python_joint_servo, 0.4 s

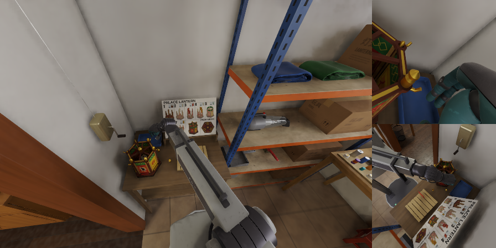R joints -24 88 74 24 -51 -40, 625 341 195, 10 7 -99, 57 81 11, 28, tips 15 26 122, 24 69 123, 6 69 123, -8 31 77, -18 32 69. Torso joints 697. Base. Camera 35 166 880, 71 -5 -70, -7 -100 0
arm.servo_j([-0.425, 1.544, 0.074, 0.422, -0.888, -0.700])
arm.gripper.move(0.028)
arm.move_thumb(0.015, 0.026, 0.122)
arm.move_index(0.024, 0.069, 0.123)
arm.move_middle(0.006, 0.069, 0.123)
arm.move_ring(-0.008, 0.031, 0.077)
arm.move_little(-0.018, 0.032, 0.069)
torso.move(0.697)
base.move(0.000, 0.000, 0.000)

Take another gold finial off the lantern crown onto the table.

arm.servo_j([-0.514, 1.658, 0.077, 0.267, -1.029, -0.444])
arm.move_index(0.024, 0.070, 0.123)
arm.move_middle(0.006, 0.069, 0.122)
arm.move_little(-0.018, 0.033, 0.071)
